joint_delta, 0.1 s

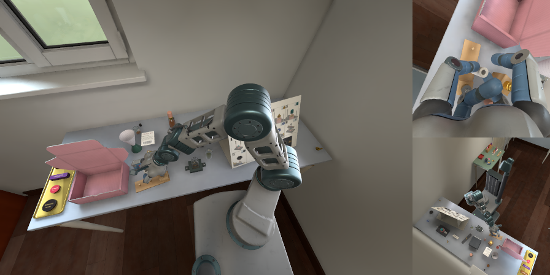R joints 37 -111 27 113 -5 5 86, 306 398 912, 8 57 -82, 99 -17 -2, 15, tips 0 -17 157, 39 0 158, 0 17 160, 24 0 98. Torso joints 593. Base. Head -6 54. Camera 12 156 1555, 58 -6 -81, -10 -100 0

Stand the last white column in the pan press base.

R504542467482485588546485t500505498i500500500m500489496r500500500 B500500500
